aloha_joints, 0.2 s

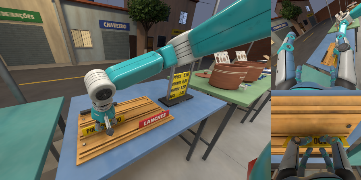R joints 64 35 -84 100 46 -76 50, 463 -124 44, 35 -5 -94, 76 60 25, 31, tips 0 -22 123, 22 0 123, 0 23 123, -22 0 123. L joints 17 45 2 132 -89 49 -90, 415 177 395, 46 -88 -7, -82 -46 33, 126, tips 0 73 123, 73 0 123, 0 -73 123, -73 0 123. Torso joints 461. Base. Head -37 25. Camera 150 -55 338, 73 -54 -43, -60 -80 0
[0.292, 0.786, 0.040, 2.307, -1.547, 0.854, -1.566, 1.00, 0.000, 0.073, 0.123, 0.073, 0.000, 0.123, 0.000, -0.073, 0.123, -0.073, 0.000, 0.123, 1.121, 0.603, -1.468, 1.746, 0.797, -1.323, 0.870, 0.25, 0.000, -0.022, 0.123, 0.022, 0.000, 0.123, 0.000, 0.023, 0.123, -0.022, 0.000, 0.123, 0.461, 0.000, 0.000, 0.000, -0.638, 0.443]

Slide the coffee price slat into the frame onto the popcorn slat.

[0.292, 0.786, 0.040, 2.307, -1.546, 0.854, -1.567, 1.00, 0.000, 0.073, 0.123, 0.073, 0.000, 0.123, 0.000, -0.073, 0.123, -0.073, 0.000, 0.123, 1.108, 0.597, -1.474, 1.739, 0.780, -1.313, 0.873, 0.19, 0.000, -0.018, 0.123, 0.017, 0.000, 0.123, 0.000, 0.019, 0.123, -0.017, 0.000, 0.123, 0.461, 0.000, 0.000, 0.000, -0.637, 0.444]
